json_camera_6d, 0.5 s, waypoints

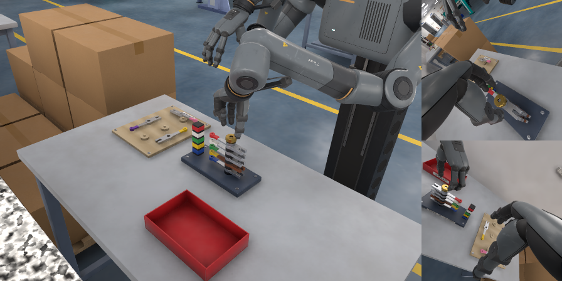R 54 -245 1049, -2 84 55, -79 32 -52, 96, tips 17 -13 122, 29 106 123, 6 107 125, -18 107 121. L 55 -36 891, -2 84 54, 33 52 -79, 49, tips 17 -14 123, 27 -80 125, 6 -80 124, -13 -40 67. Base. Camera 619, 2 -84 -55
{"right": {"position": [0.054, -0.245, 1.049], "rotation": [0.609, 0.442, -0.659, -0.793, 0.321, -0.518], "gripper": 0.096, "thumb": [0.017, -0.013, 0.122], "index": [0.029, 0.106, 0.123], "middle": [0.006, 0.107, 0.125], "ring": [-0.018, 0.107, 0.121]}, "left": {"position": [0.055, -0.036, 0.891], "rotation": [0.944, -0.166, 0.286, 0.330, 0.519, -0.789], "gripper": 0.049, "thumb": [0.017, -0.014, 0.123], "index": [0.027, -0.080, 0.125], "middle": [0.006, -0.080, 0.124], "ring": [-0.013, -0.040, 0.067]}, "base": [0.000, 0.000, 0.000]}

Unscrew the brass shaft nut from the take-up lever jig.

{"right": {"position": [0.054, -0.245, 1.049], "rotation": [0.609, 0.442, -0.659, -0.793, 0.321, -0.518], "gripper": 0.096, "thumb": [0.017, -0.013, 0.122], "index": [0.029, 0.106, 0.124], "middle": [0.006, 0.107, 0.125], "ring": [-0.018, 0.107, 0.121]}, "left": {"position": [0.053, -0.017, 0.905], "rotation": [0.944, -0.164, 0.285, 0.328, 0.515, -0.792], "gripper": 0.049, "thumb": [0.017, -0.015, 0.123], "index": [0.026, -0.078, 0.125], "middle": [0.006, -0.079, 0.124], "ring": [-0.013, -0.040, 0.067]}, "base": [0.000, 0.000, -0.001]}
